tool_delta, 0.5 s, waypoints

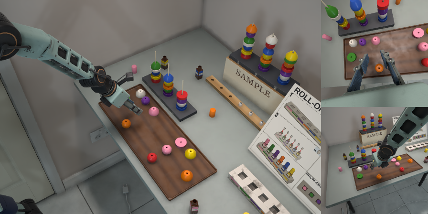R -109 1004 895, 39 86 32, 63 0 -77, 44. Camera 1091, 0 75 66, 100 1 0

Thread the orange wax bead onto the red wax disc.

R455504493500499500500
